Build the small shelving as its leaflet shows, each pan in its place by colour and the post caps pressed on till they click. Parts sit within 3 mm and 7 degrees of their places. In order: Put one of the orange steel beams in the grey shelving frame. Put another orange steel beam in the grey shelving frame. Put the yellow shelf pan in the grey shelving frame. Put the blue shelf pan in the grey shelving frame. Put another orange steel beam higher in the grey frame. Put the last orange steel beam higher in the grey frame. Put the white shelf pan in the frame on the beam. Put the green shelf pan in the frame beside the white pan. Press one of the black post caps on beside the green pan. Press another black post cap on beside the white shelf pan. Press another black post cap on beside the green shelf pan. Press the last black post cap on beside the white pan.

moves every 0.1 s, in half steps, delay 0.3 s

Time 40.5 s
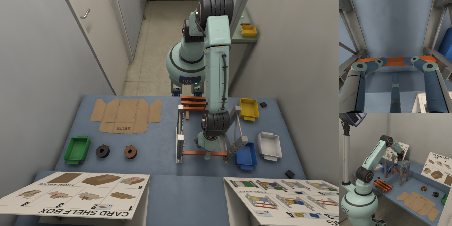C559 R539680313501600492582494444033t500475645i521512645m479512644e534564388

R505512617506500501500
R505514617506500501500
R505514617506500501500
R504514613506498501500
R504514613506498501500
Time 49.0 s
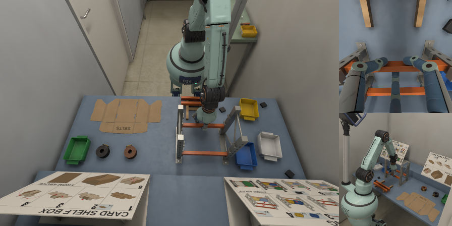C559 R540683343500600495583498444031t500471647i526513647m489507649e535553399

R499510498
R499512498
R500514500
R500516500
R500516500
R500516500
R500514500
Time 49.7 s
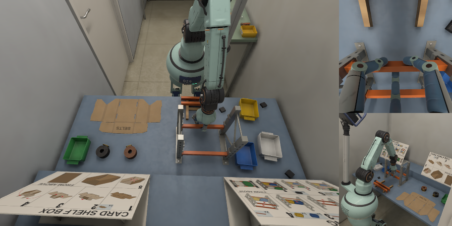C559 R540686343500600496583498444031t500471647i526513647m489507649e535555397

R500508500
hold
hold
Rt500501500i499501500m504497498
R500500500t500499500i500500501m501500500
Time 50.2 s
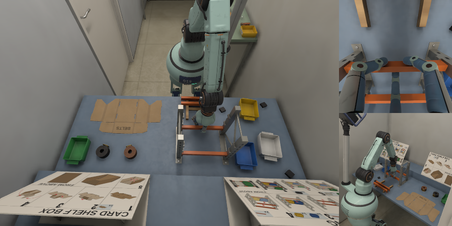C559 R540689343500600496583498444032t500471647i526513647m488507649e535556395

Rt500498500i502501500m498501500
Rt500495500i504502500m497502500
Rt500489500i509506499m487507498
Rt500486500i510508500m477513497
Rt500494500i505505500m482510498
Rt500502500i499501500
Rm497502500
hold
Rt500505500i495497500m505497500
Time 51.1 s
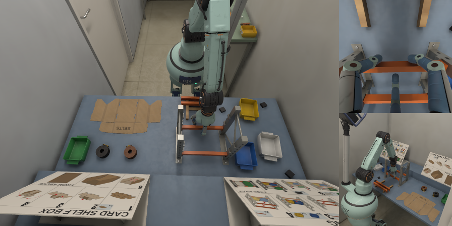C559 R540689343500600496583498444063t500458647i535520647m469518647e535556395

R500496503t500505500
R501490507t500505500i496498500m505497500
R499470506t500505500i496498500m505497500
R503448503t500505500i496498500
R512426508501506502500t500503499i496498499m504498499
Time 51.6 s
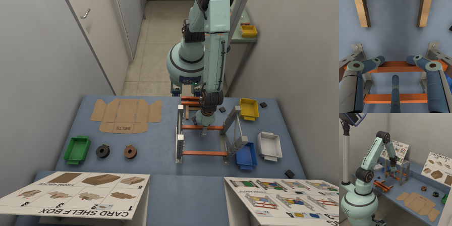C559 R540689344500600495583498444051t500466647i530517647m471517647e535555396

R524414514503510500500t500510497i488493496m512493495
R538400521502516499500t500503499i497498499m504498499
R548390528502520499500t500506499i493496498m508496498
R556386534502524499500t500495502i505503503m494503503
R561390538502526499500i505503502m494503502
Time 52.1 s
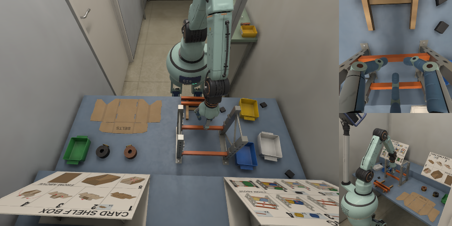C559 R543671346499600496580498440031t500476645i521512645m481511644e536545411

R565394540503528500500i505503502
R572404542504530499500
R583446549503534497500
R591498555503538497500
R594544555503540497500
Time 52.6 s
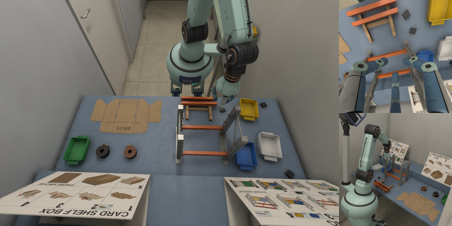C559 R559641356498600496563498423039t500472647i524514647m476513646e535536431

R588576552503538497500
R584590550503536497500
R583592551503534497500
R583592551502534496500
R583592551500534497500
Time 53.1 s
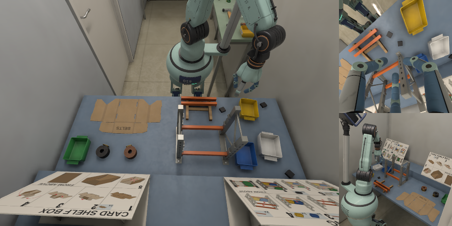C559 R583648371498600498533499406040t500472647i524514647m476514647e542538428

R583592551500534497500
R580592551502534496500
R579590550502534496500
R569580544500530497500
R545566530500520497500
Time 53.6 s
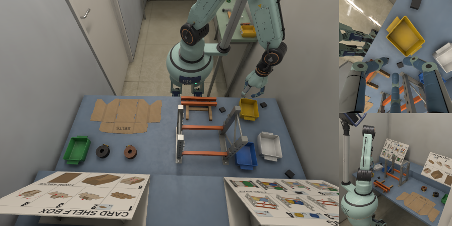C559 R605672384498600499501499400040t500472647i524514647m476514647e562546418

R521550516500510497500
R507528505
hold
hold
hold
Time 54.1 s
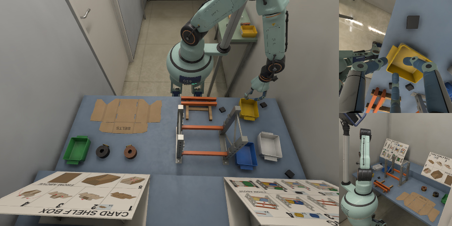C559 R618689392499600500482500402040t500472647i524514647m476514647e575555413

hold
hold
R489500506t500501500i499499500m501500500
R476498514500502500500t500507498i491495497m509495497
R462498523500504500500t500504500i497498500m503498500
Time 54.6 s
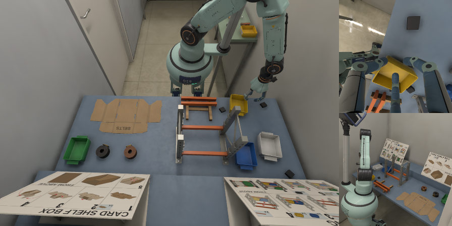C559 R618690392500600500482500402040t500472647i524514647m476514647e575555413

R455498526t500508497i490494496m509495496
R462500523500502500500t500499501i501501501m498501501
R474502516500502500500t500499501i502501501
R486502508
hold
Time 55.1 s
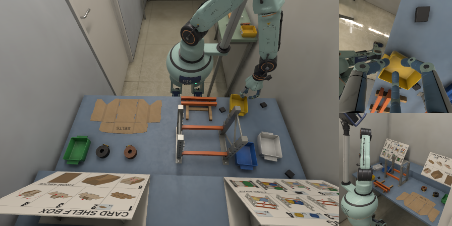C559 R610689397500600499480500402024t500479645i517510645m483510644e570551415

hold
hold
hold
R489504506500502500500
R479508512500504500500
R483506508
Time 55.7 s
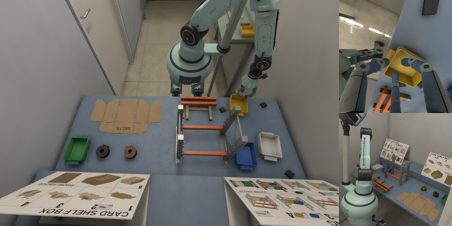C559 R607690399500600500479500402031t500476647i520512646m479512646e570551416

hold
hold
hold
hold
R500508500t500505500i496498500m503498500
R500518500
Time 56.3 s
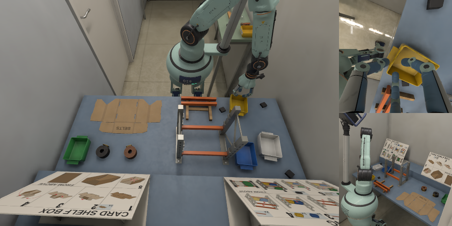C559 R604691400500600500478500403032t500476647i520512646m479512646e569551416

R500522500t500505500i496498500m503498500
R501524502t500505500i496498500m504498500
R500520500t500505500i496498500
R500516500t500505500i496498500m504498500
R500510500t500505500i496498500m504498500
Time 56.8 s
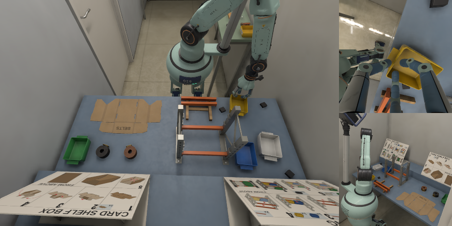C559 R604695400500600500478500402022t500482647i516509646m482510646e572553413

Rt500505500i496497500
Rt500505500i496497500m504498500
R500500500t500503500i496497500m504498500
Rt500499500i500500499m504498500
Rm504497500
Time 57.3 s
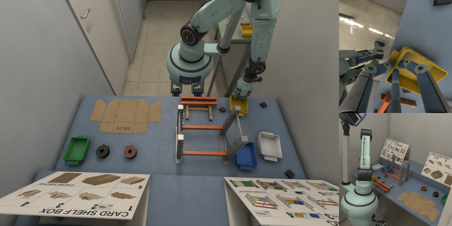C559 R604697400500600500478500402009t500490647i511507647m487507646e573555412

Rm504497500
Rm505497500
Rm505496500
Rt500506497i495496497m507495495
Rt500515492i484490490m517489487
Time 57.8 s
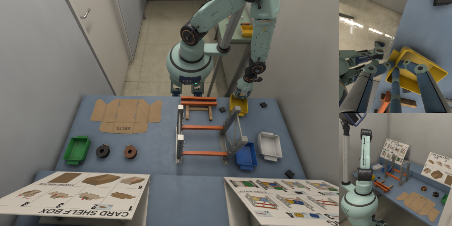C559 R604697400500600500478499402007t500489647i511507646m492506648e573555412

Rt500523486i475485481m525484477
Rt500524485i476486481m525483477
Ri476486480
Rm525483476
hold
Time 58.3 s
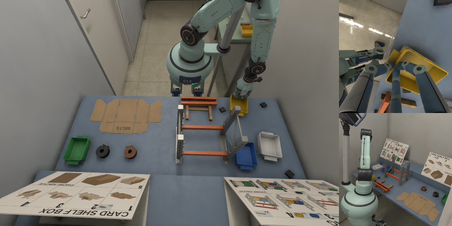C559 R604698400500600499478499403000t500491646i506505644m496505646e573555412

hold
R500494500
R500484500
R500470500
R500458500
R500456500
R500460500
R500472500
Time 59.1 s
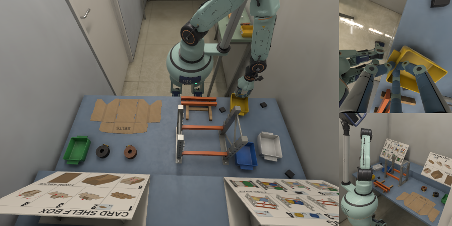C559 R604693400500600499478500403000t500492646i506505644m496505646e569551415

R499484498
hold
hold
hold
R493480495
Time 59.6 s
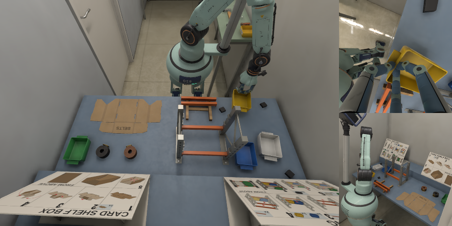C559 R604685400500600500478500403000t500492646i506505644m496505646e565547419

R484456487500498500500
R475428479
R467406472500498500500
R461394467
R460388466498498501500
